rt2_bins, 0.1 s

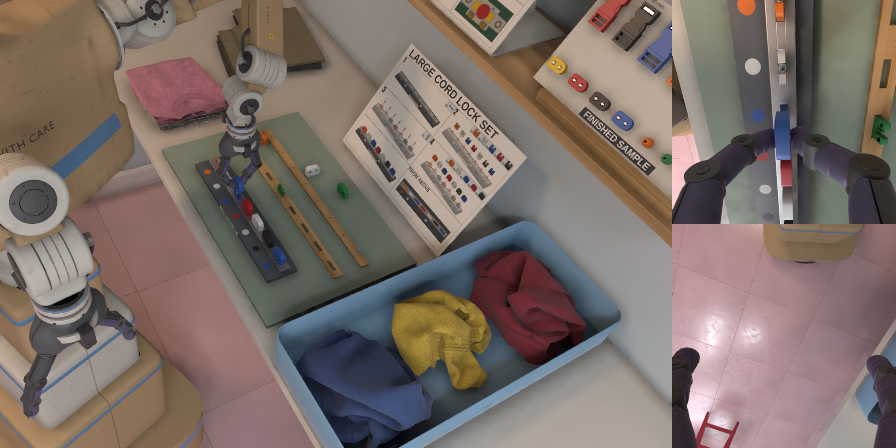R 388 -130 350, 0 0 -100, 0 100 0, 126, tips 0 -74 146, 0 74 147. L 113 441 78, 0 -1 -100, 33 94 -1, 5, tips 0 10 145, 0 -11 146. Base. Camera 812 -316 1153, -33 57 -75, 77 63 14

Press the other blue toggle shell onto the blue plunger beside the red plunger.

0 128 128 128 128 128 128 0 128 128 128 128 128 128 128 128 125 127 128 128 255 128 128 128 128 128 128 128 128 128
